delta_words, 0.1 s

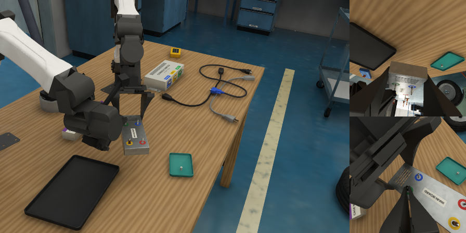R -100 483 735, 37 65 66, 86 4 -51, 5. L -89 510 788, 10 86 -50, 97 3 24, 64. Camera 635, 5 53 85, 100 -8 0

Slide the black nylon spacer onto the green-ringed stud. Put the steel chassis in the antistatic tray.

R down 2 tipaway 0 close 5 L right 0 tipaway 0 close 10
